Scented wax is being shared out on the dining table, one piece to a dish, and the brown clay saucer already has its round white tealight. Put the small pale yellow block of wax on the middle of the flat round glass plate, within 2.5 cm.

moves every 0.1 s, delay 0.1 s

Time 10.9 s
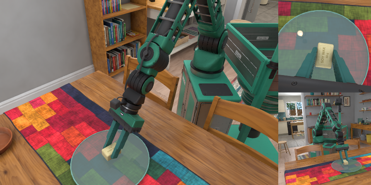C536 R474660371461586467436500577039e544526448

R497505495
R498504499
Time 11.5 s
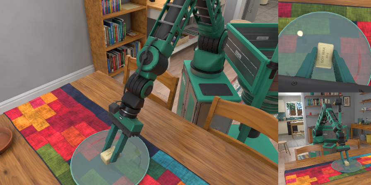C536 R473662369461586468436500577039e543528446

hold
hold
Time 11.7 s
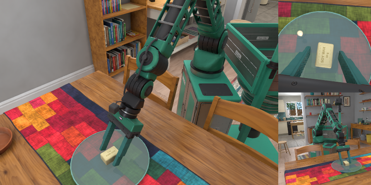C536 R473662369461586468436500577074e543528446

R499499500
R501492501
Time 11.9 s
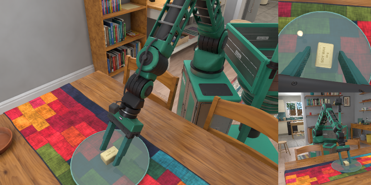C536 R473662369461586468436500577074e543528446

R504483504
R508471507
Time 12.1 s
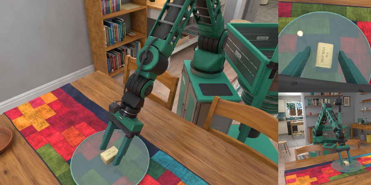C536 R473661369461586467436500577074e543527447

R510463509
R511459509
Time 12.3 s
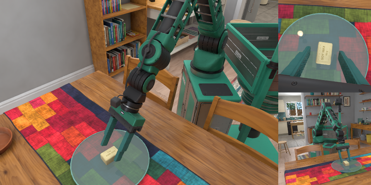C536 R475655371461586467436500577074e546523450

R511461510
R508469507
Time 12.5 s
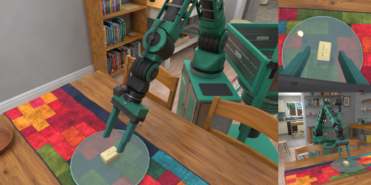C536 R477646373461586467436500577074e550518455

R505477506
R502490503
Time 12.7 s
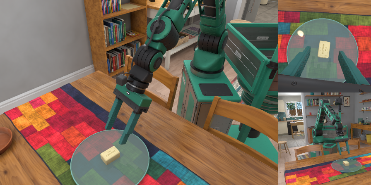C536 R480638374461586467436500577074e554514459

R500497501
R499501499
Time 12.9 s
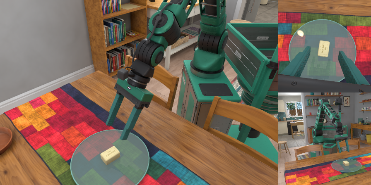C536 R480636375461586467436500577074e555512461

hold
hold
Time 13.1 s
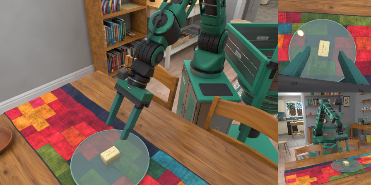C536 R480636375461586467436500577074e555512461

hold
hold
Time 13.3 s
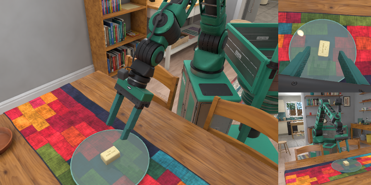C536 R480636375461586467436500577074e555512461

hold
hold
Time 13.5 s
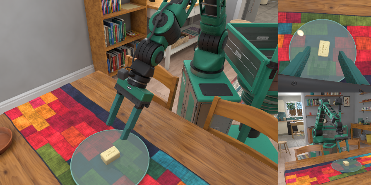C536 R480636375461586467436500577074e555512461

hold
hold
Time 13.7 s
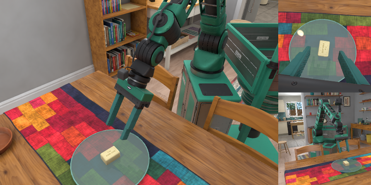C536 R480636375461586467436500577074e555512461

hold
hold
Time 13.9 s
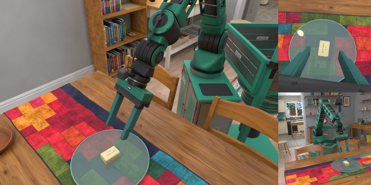C536 R480636375461586467436500577074e555512461

hold
hold
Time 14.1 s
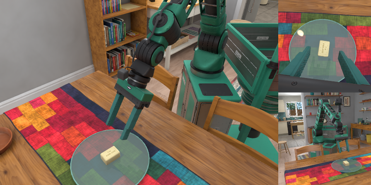C536 R480636375461586467436500577074e555512461

hold
hold
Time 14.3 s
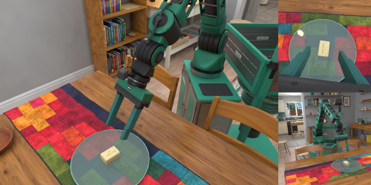C536 R480636375461586467436500577074e555512461

done
